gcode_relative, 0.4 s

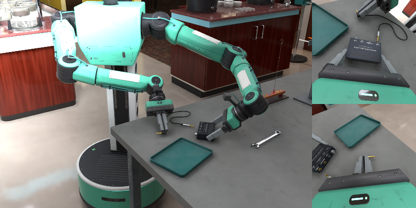R 559 310 824, 78 26 -57, 32 -95 0, 6. L 553 500 821, -11 -74 -66, -99 14 1, 100. Camera 1692 390 1468, -90 -9 -43, -10 100 -1

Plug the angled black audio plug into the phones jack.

T1 G91 G1 X-9.9 Y-11.8 Z20.8 A-2.4 B5.5 C12.2 S0.2
T2 G91 G1 X0.3 Y-0.2 Z7.8 A0.0 B0.0 C0.0 S75.0
